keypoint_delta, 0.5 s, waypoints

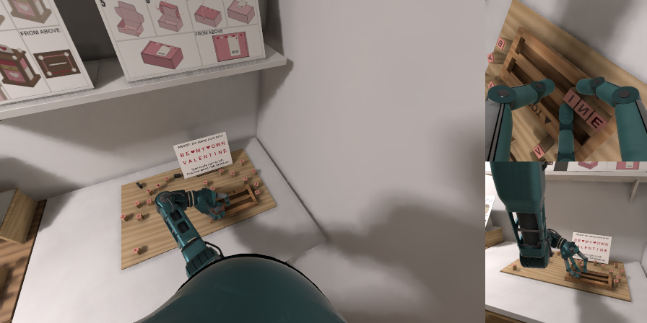R -84 726 357, 55 82 15, -74 56 -36, 31, tips 0 -25 152, 21 12 152, -20 11 152. Base. Camera 785, 0 76 64, 100 0 0

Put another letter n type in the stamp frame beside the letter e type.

R500489500504498502498503499t500500500i499500500m499501501 B500500500
